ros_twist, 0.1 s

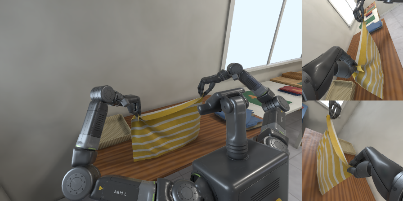R 486 -210 336, 18 29 -94, 51 79 34, 0, tips 17 37 125, 21 51 126, 4 49 126, -13 47 121, -28 49 109. L 473 213 330, 12 -28 -95, -38 87 -31, 0, tips 15 -40 123, 21 -51 126, 4 -50 125, -12 -47 122, -28 -49 109. Base. Camera -160 429 701, 83 -38 -41, -44 -90 -5

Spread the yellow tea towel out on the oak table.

right_twist: {linear: {x: 0.152, y: 0.011, z: -0.069}, angular: {x: 0.00, y: 0.00, z: 0.00}}
right_gripper: {position: 0.000}
right_thumb: {thumb_x: 0.000, thumb_y: 0.000, thumb_z: 0.000}
right_index: {index_x: 0.000, index_y: 0.000, index_z: 0.000}
right_middle: {middle_x: 0.000, middle_y: 0.000, middle_z: 0.000}
right_ring: {ring_x: 0.000, ring_y: 0.000, ring_z: 0.000}
right_little: {little_x: 0.000, little_y: 0.000, little_z: 0.000}
left_twist: {linear: {x: 0.147, y: 0.008, z: -0.072}, angular: {x: 0.00, y: 0.00, z: 0.00}}
left_gripper: {position: 0.000}
left_thumb: {thumb_x: 0.000, thumb_y: 0.000, thumb_z: 0.000}
left_index: {index_x: 0.000, index_y: 0.000, index_z: 0.000}
left_middle: {middle_x: 0.000, middle_y: 0.000, middle_z: 0.000}
left_ring: {ring_x: 0.000, ring_y: 0.000, ring_z: 0.000}
left_little: {little_x: 0.000, little_y: 0.000, little_z: 0.000}
cmd_vel: {linear: {x: 0.000, y: 0.000}, angular: {z: 0.00}}
